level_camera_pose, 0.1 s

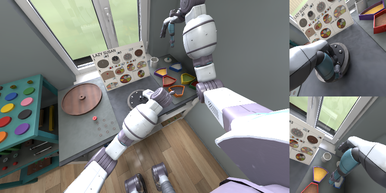R 160 349 715, 1 100 0, -37 1 93, 119, tips 21 -14 152, 30 130 154, 6 130 155. L 32 642 372, -1 100 -1, 61 0 -79, 8, tips 24 -37 133, 26 -78 136, 8 -54 88. Base. Head -22 56. Camera 673, 0 83 55, 100 0 0
R540587429501600500463501593119t500500500i500500500m500500500 L508661343499600499561500421008t500500500i500500500m500500500 B500500500 E500500

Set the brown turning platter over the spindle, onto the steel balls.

L508659343499600499561500421010t500501500i500498500m500500503 E501500
